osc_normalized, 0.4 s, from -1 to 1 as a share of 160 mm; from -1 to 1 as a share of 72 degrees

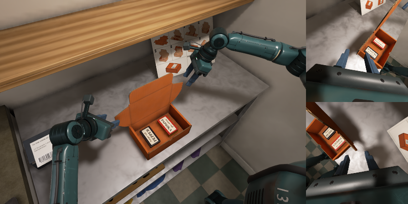R 568 -176 208, 18 31 -93, 85 -52 -1, 46. L 579 197 196, 33 -64 -69, -88 -47 1, 46. Base. Camera 220 293 751, 48 -39 -79, -59 -81 4

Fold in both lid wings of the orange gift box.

[0.017, 0.108, -0.107, 0.000, -0.007, 0.001, 0.16, 0.007, -0.100, -0.115, 0.000, 0.000, 0.000, 0.17, 0.000, 0.000, 0.000]
